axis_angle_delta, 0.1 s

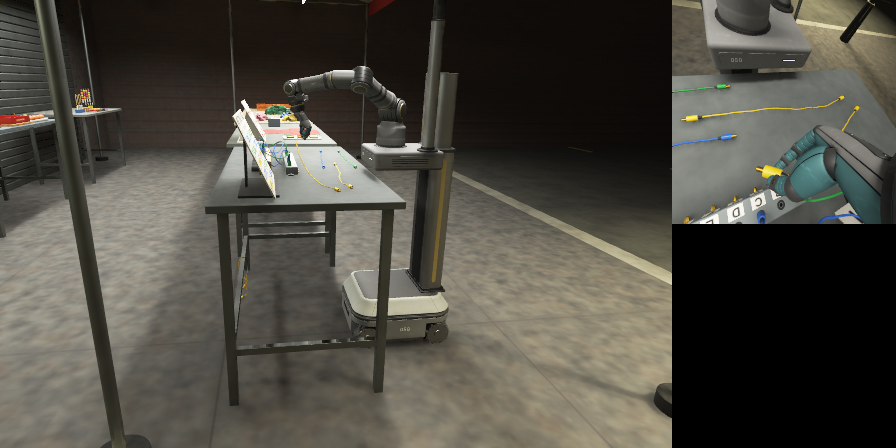R 456 -33 978, 9 -49 -87, -53 71 -46, 3, tips 13 28 104, 13 49 105, 6 38 53. Base. Camera 621 1943 1203, -15 -94 -31, -99 15 2

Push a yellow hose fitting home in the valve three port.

position: 4.0 -0.5 0.6; rotation: 0.29 -0.68 -0.67 19.0; gripper: 0.0; thumb: 0.2 1.8 -0.6; index: 0.3 -1.8 -0.7; middle: 0.0 0.0 0.0
base: 0.0 0.0 0.0
